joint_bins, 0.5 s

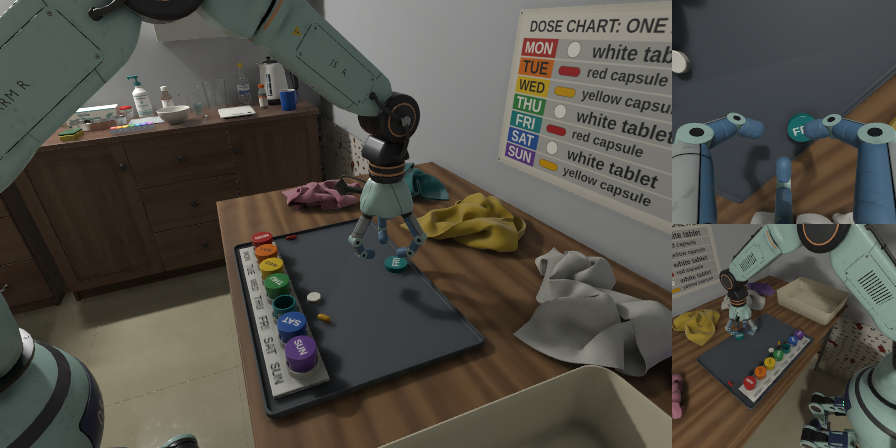R joints 6 37 83 2 51 -3, 546 -62 832, -1 1 -100, 100 -8 -1, 47, tips 0 -31 133, 27 16 133, -27 15 133. Torso joints 209. Camera 157 -511 1220, 47 74 -48, 83 -56 -6

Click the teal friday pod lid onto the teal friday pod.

127 146 105 128 132 151 85 128 128 128 128 128 128 128 128 128 128
